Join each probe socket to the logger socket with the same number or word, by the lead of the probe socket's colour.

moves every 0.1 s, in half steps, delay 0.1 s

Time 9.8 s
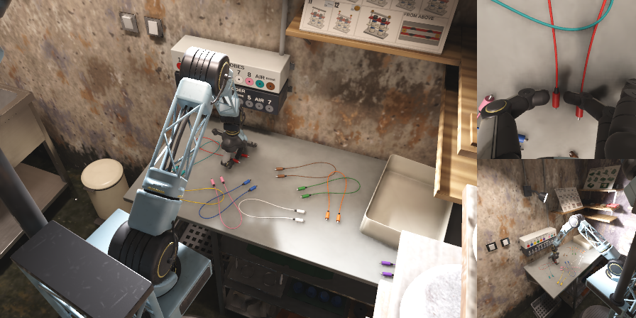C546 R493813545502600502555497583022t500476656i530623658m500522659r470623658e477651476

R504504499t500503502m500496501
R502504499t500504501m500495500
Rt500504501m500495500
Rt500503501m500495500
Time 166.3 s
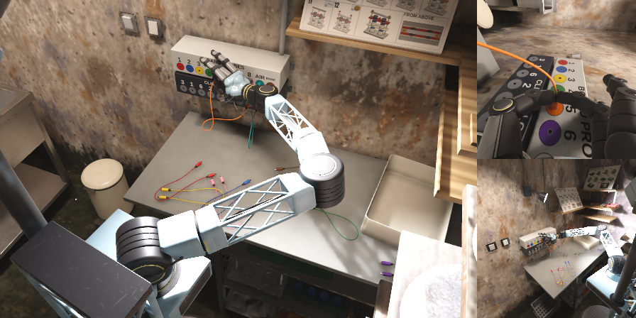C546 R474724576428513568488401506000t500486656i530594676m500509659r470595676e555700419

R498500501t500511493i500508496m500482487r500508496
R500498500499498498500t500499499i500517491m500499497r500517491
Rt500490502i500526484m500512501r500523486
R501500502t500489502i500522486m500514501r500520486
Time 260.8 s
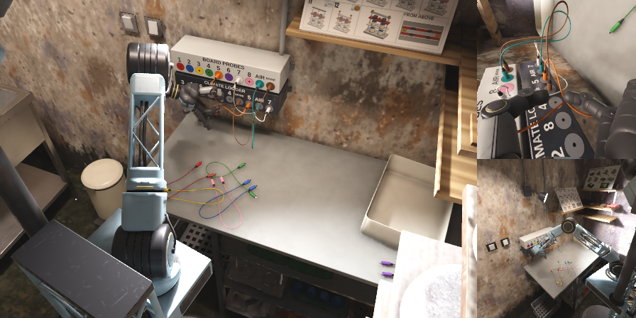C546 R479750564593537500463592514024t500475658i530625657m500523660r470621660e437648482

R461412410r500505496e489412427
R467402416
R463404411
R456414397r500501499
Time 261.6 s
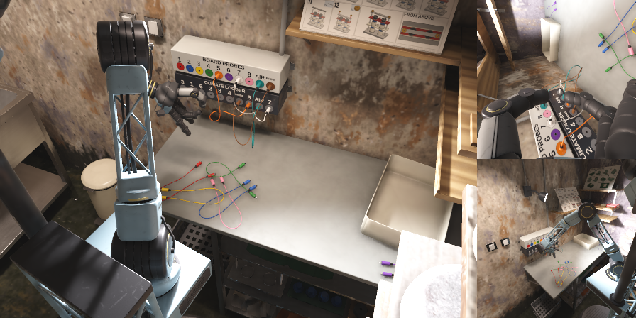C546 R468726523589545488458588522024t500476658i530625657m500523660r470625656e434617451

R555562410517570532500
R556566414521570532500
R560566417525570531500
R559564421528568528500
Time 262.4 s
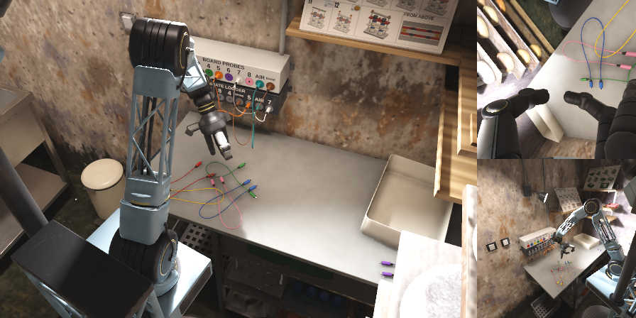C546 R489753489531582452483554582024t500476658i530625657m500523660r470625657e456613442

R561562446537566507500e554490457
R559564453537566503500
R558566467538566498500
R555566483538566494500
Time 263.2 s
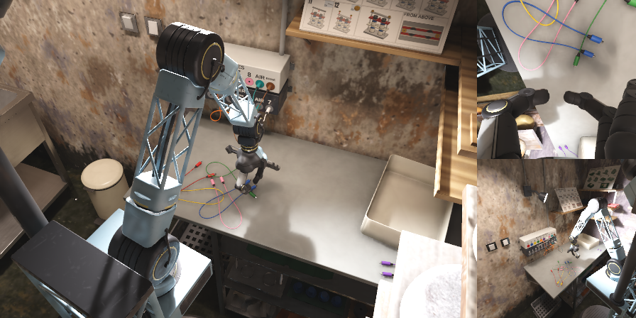C546 R510781482506599491565503576024t500476658i530625657m500523660r470625657e474613435

R517540560509510495500
R515528550
R511516534
hold
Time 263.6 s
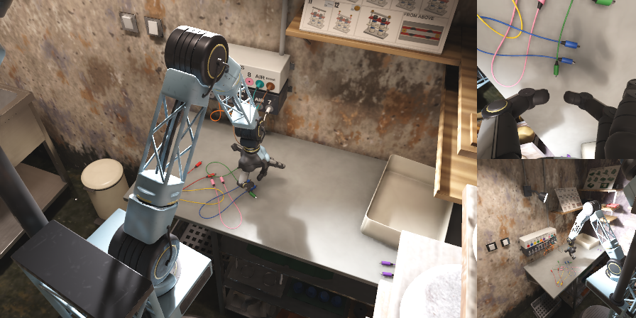C546 R514789493508600495571497570024t500476658i530625657m500523660r470625657e476620445

R501502504
hold
hold
R493516503505500502500
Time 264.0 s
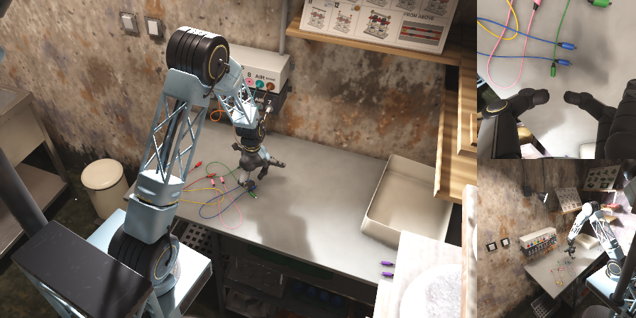C546 R514790494509600496571497570024t500476658i530625657m500523660r470625657e476621447

R488536507508502505500
R484556508508504510500
R486568508508504510500
R489568504507502506500
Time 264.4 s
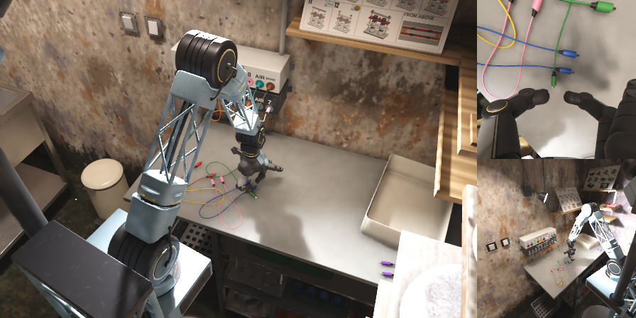C546 R511798496504600500572497569024t500476658i530625657m500523660r470625657e481625449

R494560502
R496546501
R500534500
R502522499
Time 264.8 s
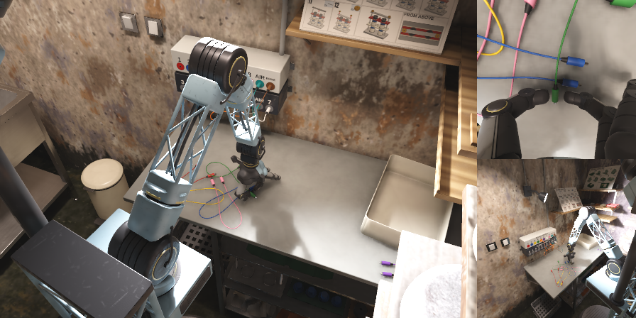C546 R510810497502600502573497569024t500476658i530625657m500523660r470625657e487633455

R500516500
R500508500
Rt500501500m500499500
Rt500504500m500495500
R501504502
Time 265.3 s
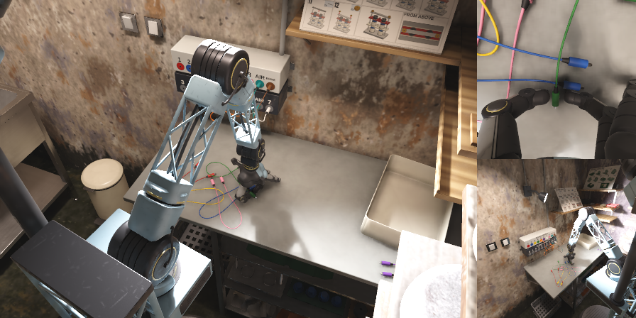C546 R510812496502600502573497569023t500476657i530625657m500523660r470625657e488635457

Rm500495500
Rt500502501m500495500
Rt500502501m500495500
Rt500502501m500495500
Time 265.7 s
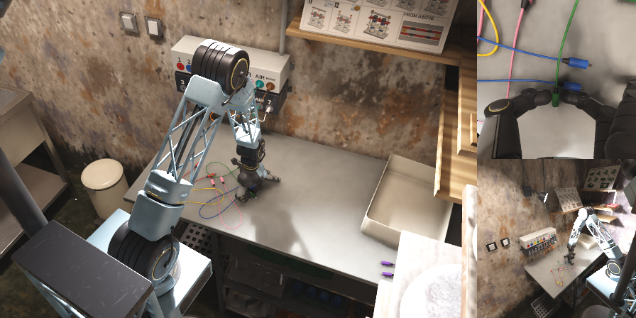C546 R510812496502600502573497569014t500480657i530625657m500517660r470625657e488635457

Rt500503501m500495500
Rt500501499m500495497r500498501
Rt500508495i500496503m500485490r500495504
Rt500515491i500493506m500475482r500493506
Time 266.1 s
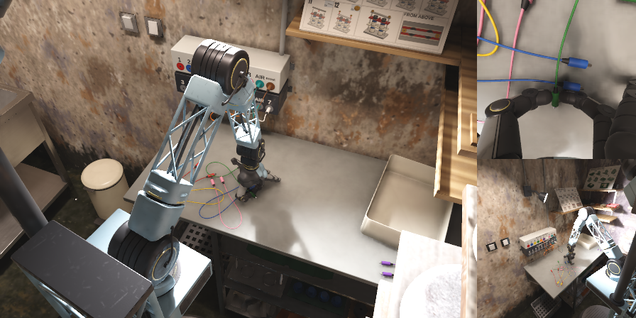C546 R510812496502600502573497569009t500481657i530625657m500514660r470625657e488635457

Rt500516491i500493506m500474482r500492506
Rt500517491i500492506m500474483r500492506
Ri500492506r500492506
Ri500492506m500474483r500492505
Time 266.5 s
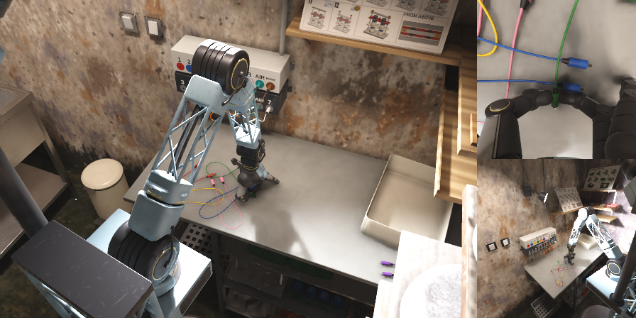C546 R510812497502600502573497569006t500482656i530617663m500511658r470616664e488636457

Ri500492505r500492505
Ri500492505r500492505
Ri500492505r500492505
Ri500492505r500492505
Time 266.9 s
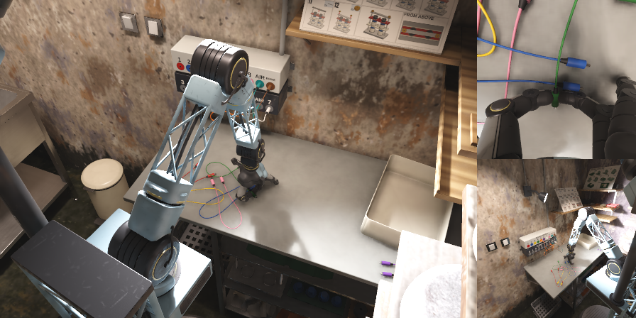C546 R511812497503600503573495568006t500483656i530612667m500512659r470612666e488635457

R499494496
R497484497i500492505r500492505
R497466497i500492505r500492505
R499448498i500492504r500492504
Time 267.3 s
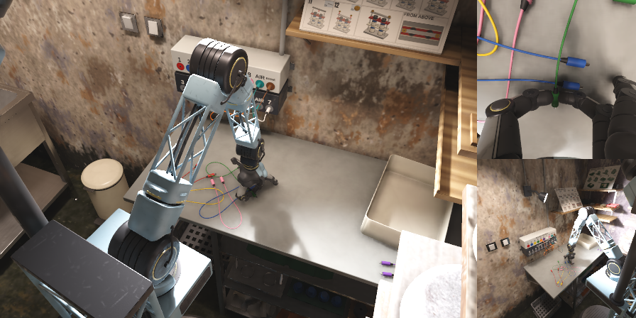C546 R510811497503600503573495568006t500483656i530606671m500512659r470606670e487634456

R496418491i500494503r500492504
R491396476i500495502r500493504
R477402440i500495502
R466424412498494501500
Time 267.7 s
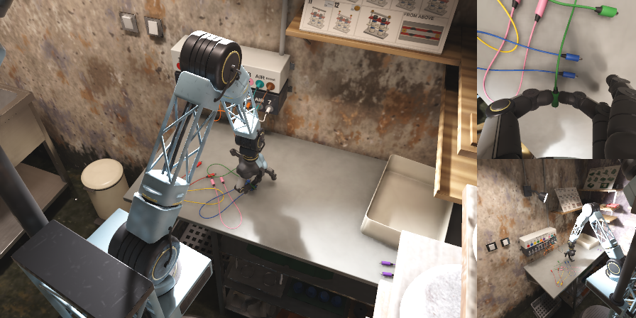C546 R509795494503600503573496569006t500483656i530599675m500512659r470597675e482623445

R469442426490472506500
R482448460478448511500
R495458487471436509500
R498466494469432508500e510504503
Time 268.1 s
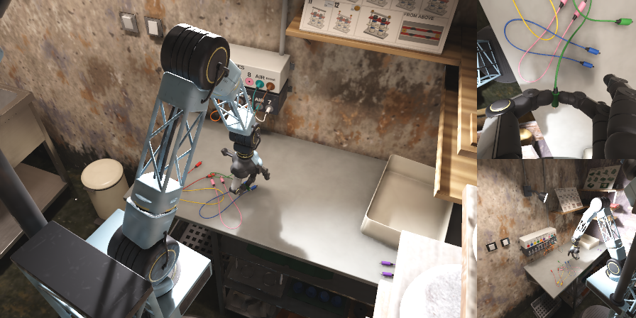C546 R504781481500600497559503581006t500483656i530595676m500512659r470595677e477612431

R497470497467432504500e506510515
R499470498468432502500e496510523
R496468500467432498500
R496462500466434494500
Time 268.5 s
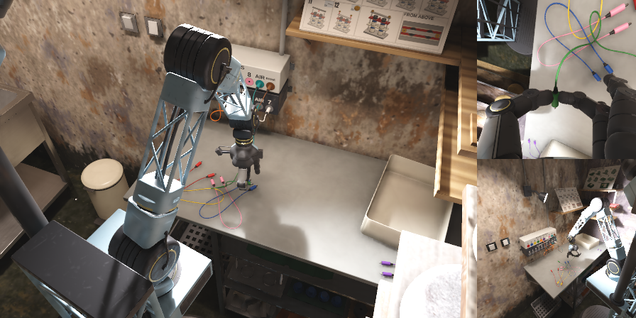C546 R503774479503597476514523596006t500483656i530595676m500512659r470595677e477613432

R500454506466436490500
R504444516464438486500
R509432535462438480500
R516422552463440476500
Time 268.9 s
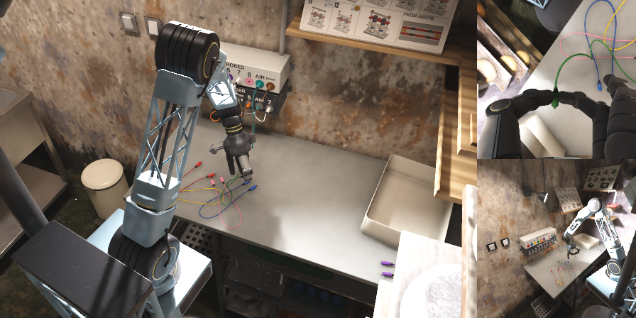C546 R504764480524588460472546584006t500483656i530595676m500512659r470595677e471613437

R520416557465440471500
R519414548466442468500
R515412539469442465500
R513410534473440463500
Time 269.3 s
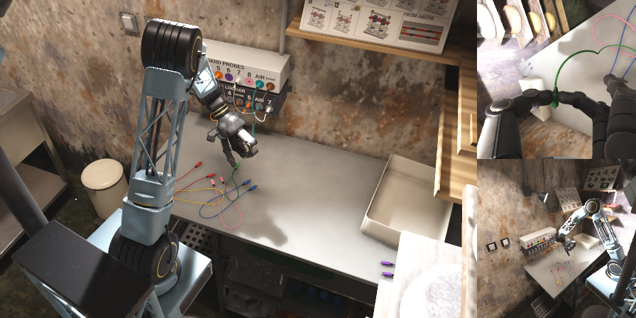C546 R509747490557570457453571553006t500483656i530595676m500512659r470595677e462613441

R511408528478440459500
R509404522482446460500
R503384514489464472500
R501358504
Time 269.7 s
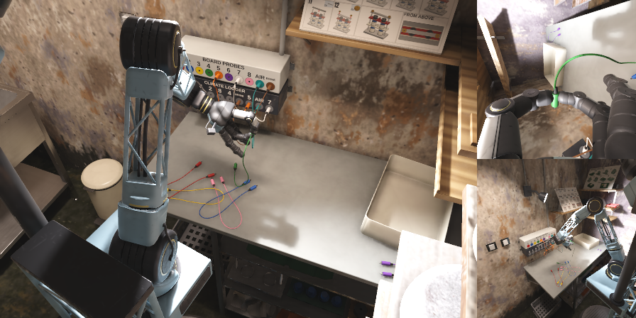C546 R512727497586545477459589521006t500483656i530595676m500512659r470595677e452608436

R500336496
R500318496
R500304500
R499332498499500498500
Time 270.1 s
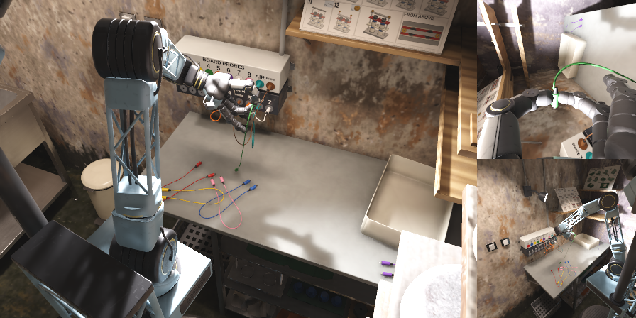C546 R512694497590541482462591516006t500483656i530595676m500512659r470595677e446599415

R501410497t500517490m500472481
R501478502
R501504504
hold
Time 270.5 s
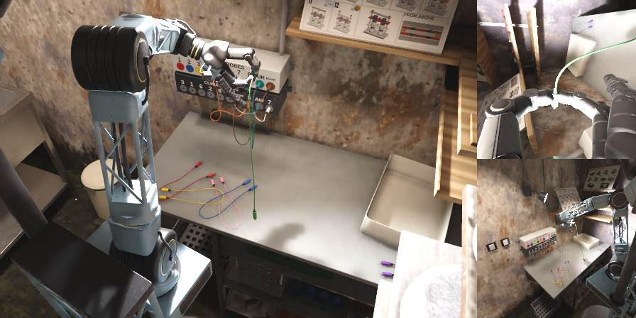C546 R512672497590541482462591516005t500483656i530595676m500512659r470595677e443596404

hold
hold
R501504502
hold
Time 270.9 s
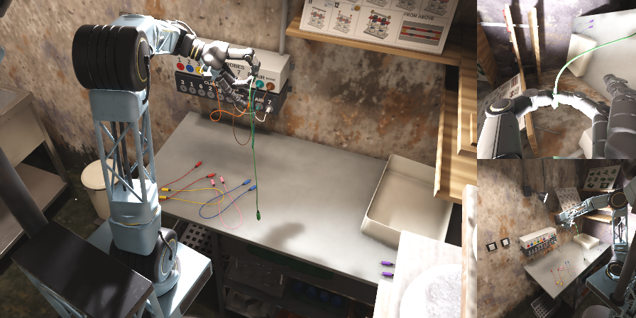C546 R512672497590540482463591516005t500483656i530595676m500512659r470595677e443596404

hold
hold
hold
hold
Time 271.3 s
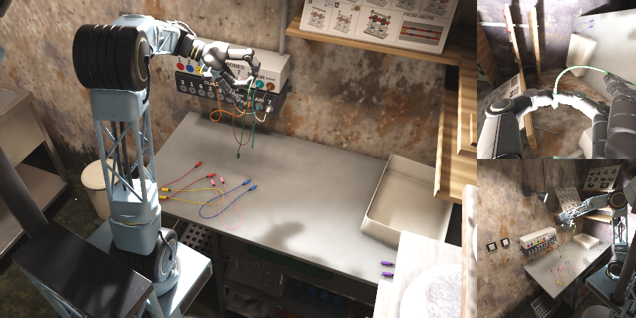C546 R512672497590540482463591516005t500483656i530595676m500512659r470595677e443596405

hold
hold
hold
hold
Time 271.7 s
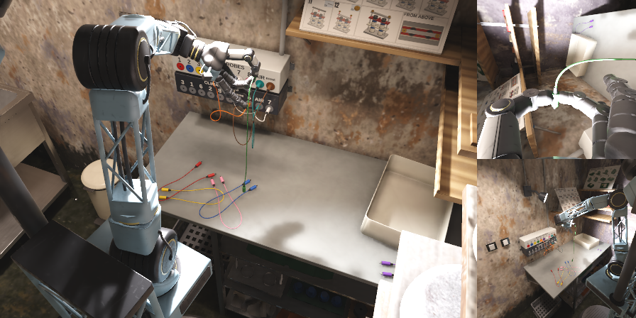C546 R512672497590540482463591516005t500483656i530595676m500512659r470595677e443596405

hold
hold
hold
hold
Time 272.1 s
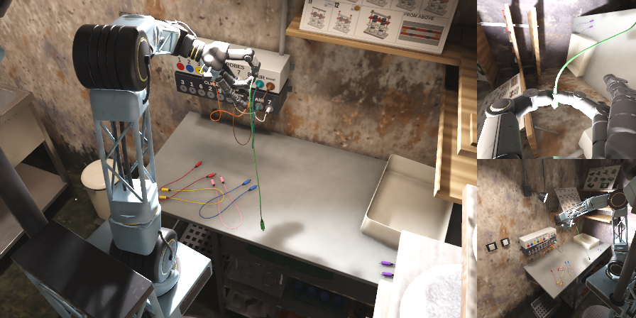C546 R512672497590540482463591516005t500483656i530595676m500512659r470595677e443596405

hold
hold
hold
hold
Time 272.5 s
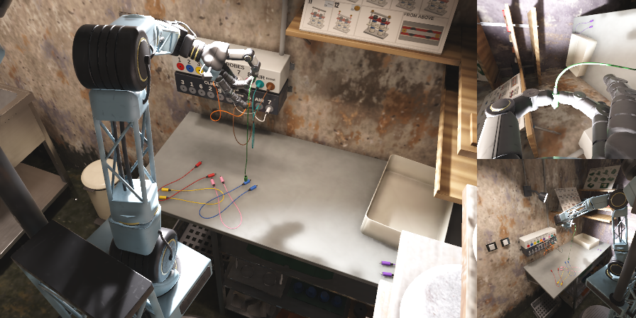C546 R512672497590540482463591516005t500483656i530595676m500512659r470595677e443596405

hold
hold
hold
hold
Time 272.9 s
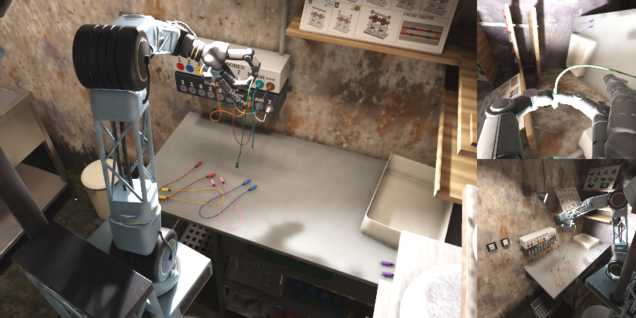C546 R512672497590540482463591516005t500483656i530595676m500512659r470595677e443596405

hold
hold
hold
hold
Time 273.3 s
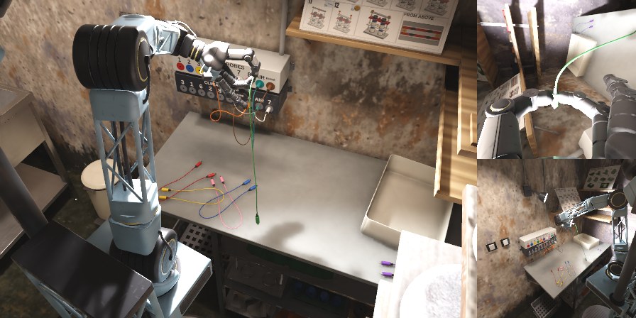C546 R512672497590540482463591516005t500483656i530595676m500512659r470595677e443596405

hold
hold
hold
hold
